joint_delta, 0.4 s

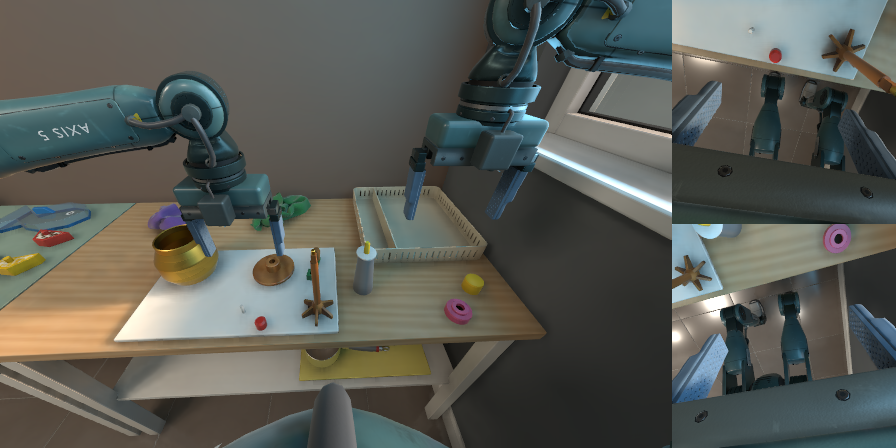R joints 130 43 -100 108 -58 98 -116, 381 -169 318, 0 0 -100, 0 -100 0, 110. L joints 111 42 -91 113 -71 96 -108, 390 147 240, 0 0 -100, 0 -100 0, 106. Torso joints 350. Base. Camera 116 -1 492, 80 -1 -60, -1 -100 0

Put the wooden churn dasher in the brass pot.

L493374510408499495535447 B500500500
